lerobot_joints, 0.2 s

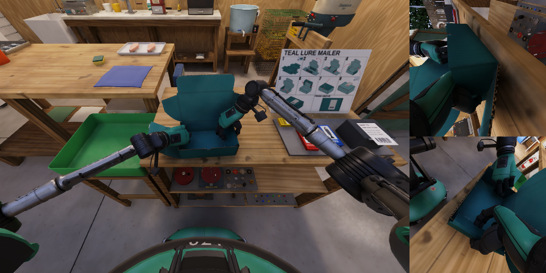R joints 54 31 -49 86 74 -88 -55, 490 -110 46, 1 -22 -98, -9 97 -22, 31, tips 15 23 123, 23 69 124, 6 70 124, -10 40 64, -21 39 58. L joints 32 51 -55 114 24 -30 -36, 513 101 26, 79 9 -61, -10 100 2, 0, tips 11 -39 122, 18 -51 124, 6 -51 123, -10 -43 56, -22 -42 51. Torso joints 287. Base. Head 0 46. Camera 112 -1 497, 64 0 -77, 0 -100 0
{"right_j1.pos": 53.6, "right_j2.pos": 30.5, "right_j3.pos": -48.8, "right_j4.pos": 85.8, "right_j5.pos": 73.8, "right_j6.pos": -88.2, "right_j7.pos": -54.7, "right_grip.pos": 33, "right_thumb_x.pos": 14.6, "right_thumb_y.pos": 23.3, "right_thumb_z.pos": 123.5, "right_index_x.pos": 22.9, "right_index_y.pos": 69.2, "right_index_z.pos": 124.4, "right_middle_x.pos": 6.3, "right_middle_y.pos": 69.8, "right_middle_z.pos": 123.9, "right_ring_x.pos": -10.1, "right_ring_y.pos": 40.4, "right_ring_z.pos": 64.4, "right_little_x.pos": -21.0, "right_little_y.pos": 39.0, "right_little_z.pos": 58.1, "left_j1.pos": 31.9, "left_j2.pos": 50.9, "left_j3.pos": -55.4, "left_j4.pos": 113.8, "left_j5.pos": 24.5, "left_j6.pos": -30.0, "left_j7.pos": -35.9, "left_grip.pos": 0, "left_thumb_x.pos": 10.8, "left_thumb_y.pos": -39.0, "left_thumb_z.pos": 121.8, "left_index_x.pos": 17.6, "left_index_y.pos": -51.0, "left_index_z.pos": 124.4, "left_middle_x.pos": 6.5, "left_middle_y.pos": -50.9, "left_middle_z.pos": 122.9, "left_ring_x.pos": -10.1, "left_ring_y.pos": -43.2, "left_ring_z.pos": 55.5, "left_little_x.pos": -22.1, "left_little_y.pos": -41.6, "left_little_z.pos": 50.7, "t1.pos": 286.5, "forward.pos": 0.0, "left.pos": 0.0, "turn_left.pos": 0.0, "pan.pos": -0.1, "tilt.pos": 45.7}

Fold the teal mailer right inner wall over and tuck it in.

{"right_j1.pos": 54.9, "right_j2.pos": 28.9, "right_j3.pos": -51.7, "right_j4.pos": 84.6, "right_j5.pos": 70.1, "right_j6.pos": -89.0, "right_j7.pos": -53.2, "right_grip.pos": 0, "right_thumb_x.pos": 17.6, "right_thumb_y.pos": 53.3, "right_thumb_z.pos": 113.5, "right_index_x.pos": 22.0, "right_index_y.pos": 58.2, "right_index_z.pos": 121.4, "right_middle_x.pos": 5.3, "right_middle_y.pos": 59.8, "right_middle_z.pos": 119.9, "right_ring_x.pos": -10.1, "right_ring_y.pos": 40.4, "right_ring_z.pos": 61.4, "right_little_x.pos": -20.1, "right_little_y.pos": 39.0, "right_little_z.pos": 55.1, "left_j1.pos": 31.4, "left_j2.pos": 50.6, "left_j3.pos": -56.0, "left_j4.pos": 112.1, "left_j5.pos": 24.3, "left_j6.pos": -28.9, "left_j7.pos": -36.2, "left_grip.pos": 0, "left_thumb_x.pos": 19.0, "left_thumb_y.pos": -66.6, "left_thumb_z.pos": 108.1, "left_index_x.pos": 19.7, "left_index_y.pos": -35.5, "left_index_z.pos": 117.3, "left_middle_x.pos": 4.8, "left_middle_y.pos": -37.7, "left_middle_z.pos": 115.1, "left_ring_x.pos": -10.3, "left_ring_y.pos": -43.4, "left_ring_z.pos": 55.4, "left_little_x.pos": -21.4, "left_little_y.pos": -41.7, "left_little_z.pos": 51.5, "t1.pos": 285.7, "forward.pos": 0.0, "left.pos": -0.1, "turn_left.pos": 0.0, "pan.pos": -0.1, "tilt.pos": 45.7}
